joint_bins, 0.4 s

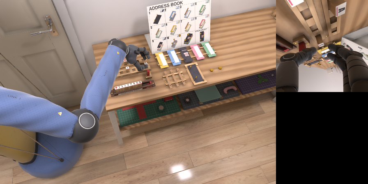R joints 55 19 -83 88 -37 -60 52, 872 87 78, 64 8 -76, 26 91 32, 32, tips 0 -28 177, 15 27 178, -15 27 178. Torso joints 907. Base. Camera 667 -684 1067, 10 50 -86, 98 -22 -2

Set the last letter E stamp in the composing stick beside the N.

128 127 122 123 137 131 124 21 128 136 128 128 118 128 128 119 127 128 128 128 128
